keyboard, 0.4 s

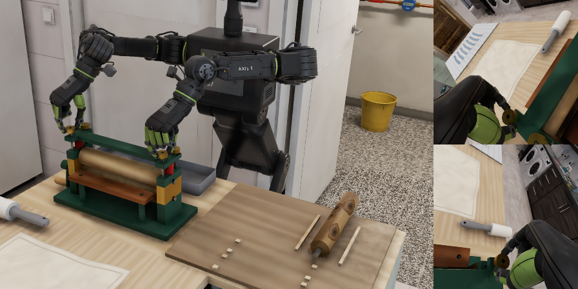R -379 563 1286, -1 100 2, -80 1 -60, 11, tips 16 28 124, 15 63 126, 7 45 63, -10 43 56, -22 41 51. L -119 563 1148, 1 100 -2, 80 0 60, 12, tips 15 -27 124, 16 -63 125, 7 -45 63, -10 -43 56, -22 -42 51. Base. Camera 1648, 1 42 91, 100 -3 0

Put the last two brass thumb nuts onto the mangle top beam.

R> f5 w1 k1 z8 thumb -1 -17 3 index -2 18 3 middle 0 0 1 L> f5 z7 thumb 0 15 2 index -1 -14 2 middle 0 1 2 ring 0 1 1
